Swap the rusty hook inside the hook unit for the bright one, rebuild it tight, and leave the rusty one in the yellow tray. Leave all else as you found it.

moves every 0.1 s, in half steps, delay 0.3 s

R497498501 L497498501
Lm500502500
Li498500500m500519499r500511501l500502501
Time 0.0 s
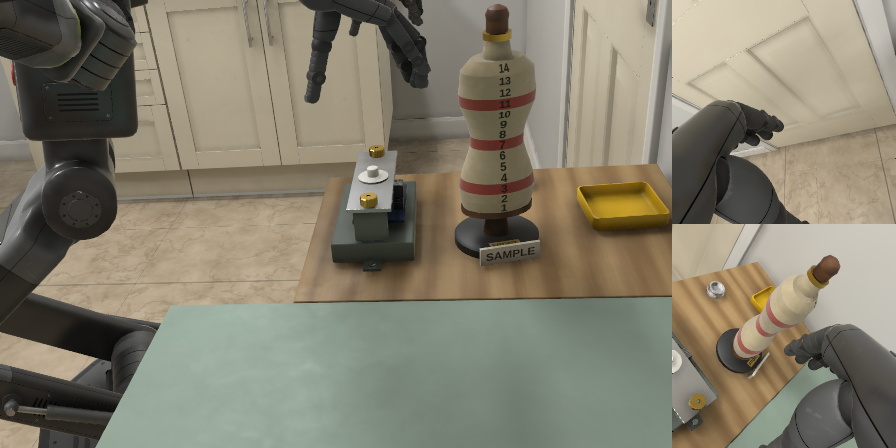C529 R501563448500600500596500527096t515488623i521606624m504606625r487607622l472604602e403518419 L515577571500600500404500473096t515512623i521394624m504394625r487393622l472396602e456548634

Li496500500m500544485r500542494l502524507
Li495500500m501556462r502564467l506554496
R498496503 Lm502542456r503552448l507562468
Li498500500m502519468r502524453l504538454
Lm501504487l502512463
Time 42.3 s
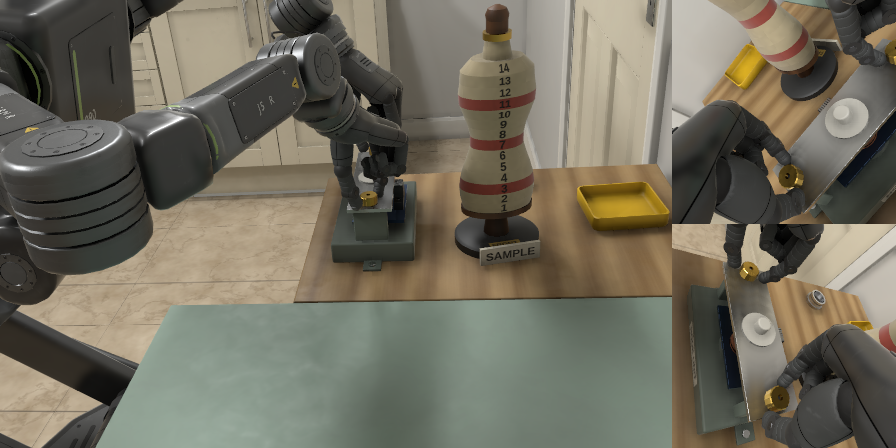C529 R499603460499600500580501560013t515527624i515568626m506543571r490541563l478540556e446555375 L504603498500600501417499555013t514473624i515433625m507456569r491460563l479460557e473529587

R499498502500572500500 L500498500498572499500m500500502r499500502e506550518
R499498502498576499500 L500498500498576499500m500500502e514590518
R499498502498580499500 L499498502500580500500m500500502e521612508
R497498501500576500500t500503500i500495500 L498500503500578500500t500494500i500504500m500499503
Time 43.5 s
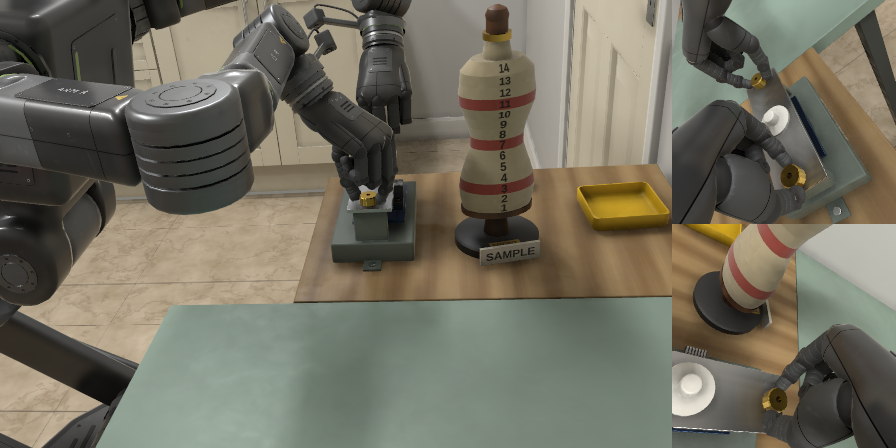C529 R500603460500600500589500454009t515529624i516563626m506544574r490541566l479539559e462555394 L505603498500600500513500599009t515470625i515437625m506456574r490460566l478461559e475549590

Rm500500497r500500497l501501498 Lm500500497l501500498
Ri502485495m500500497l500500498 L498496496m500500497r500500497l500500498
Rm500500497r500500497l500500498
Lm500500497r500499497l500500498
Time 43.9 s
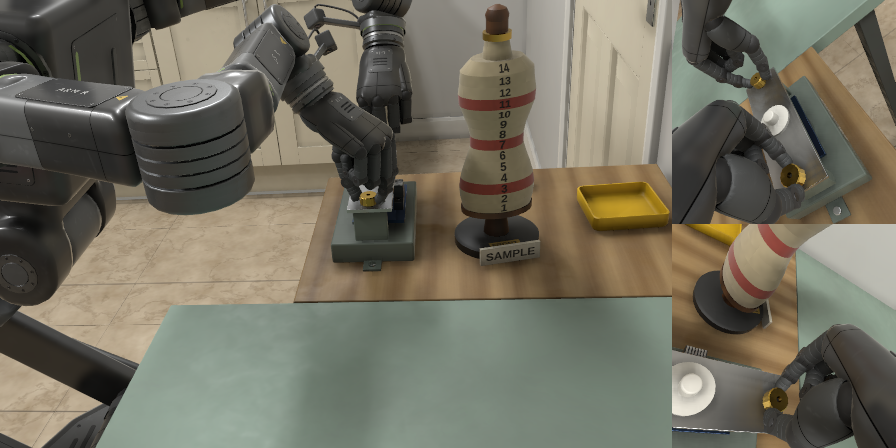C529 R500603460500600500589500454008t515530624i516563625m506544570r490541562l479540556e462555394 L505603498500600500513500599008t515469625i515438625m507456570r490460562l479461556e475549590

Rm500500497r499501497l500501498
Li502512496m500500497r500499498l500499498
Rt502512496m500500497l500501498
R498498499500494500500 L498498499500494500500m500500497r500499498
R498498499500486500500m500501498r500501499l500501499 L497496498500486500500
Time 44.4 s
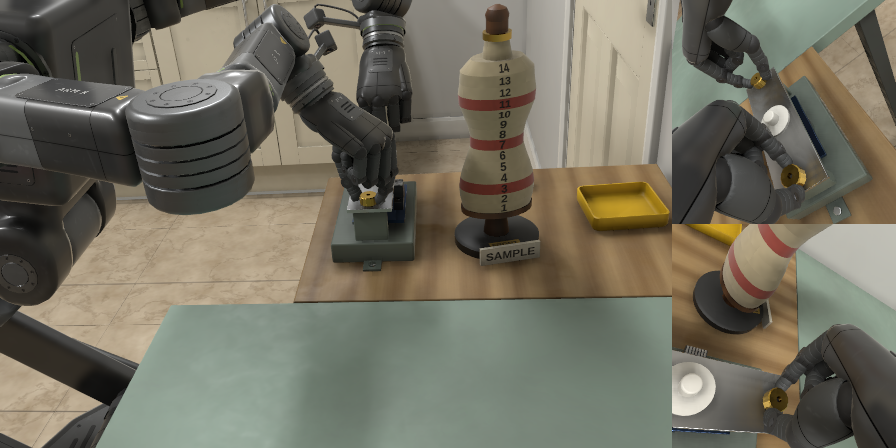C529 R500603460500600500589500454008t515530624i516562625m507544565r490541558l479541552e462555394 L505603498500600500513500599008t515470625i515438625m507456566r490460558l478460553e475549590

R498498499500464500500 L497496498501464498500m500499498r500499499l500499499
R497498501500440500500 L498498496501440498500e485462517
R497498501501422498500 L499496497500422500500
R497498501503418499500 L498496499498418499500r500498499
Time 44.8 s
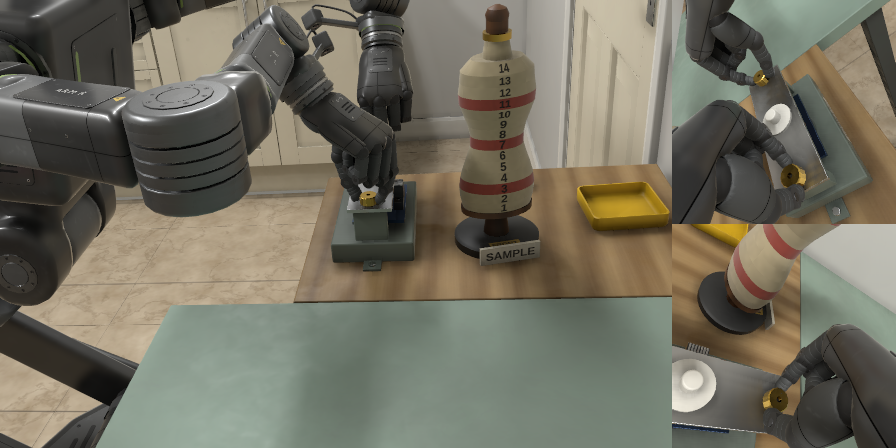C529 R500603460500600500593500463008t516530624i516562625m507545563r490542557l478542551e461555391 L505603498500600500503500600008t515470625i515438625m507455563r490459556l478459552e475548591

R498498499503418499500e448500444 L497498498498418499500e494472501
R497498501502418501500 L497498498500418500500e505510496
R496498500500412500500 L497498498500412500500e517536484
R496498500500406500500e463492468 L499498497500404500500
